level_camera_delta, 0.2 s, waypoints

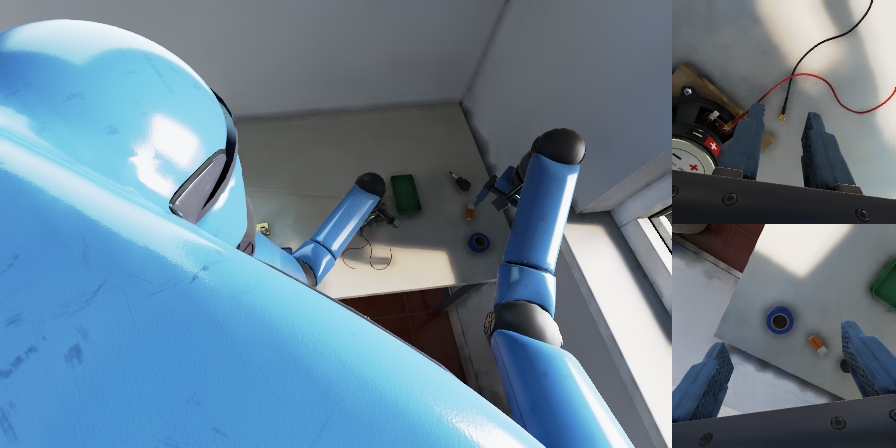R 384 655 364, 0 100 0, -74 0 67, 94. L 86 881 438, 0 100 0, -73 0 -68, 34. Camera 938, 0 89 45, 100 0 0

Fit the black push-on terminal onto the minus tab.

R500500500 L500500500501502500478
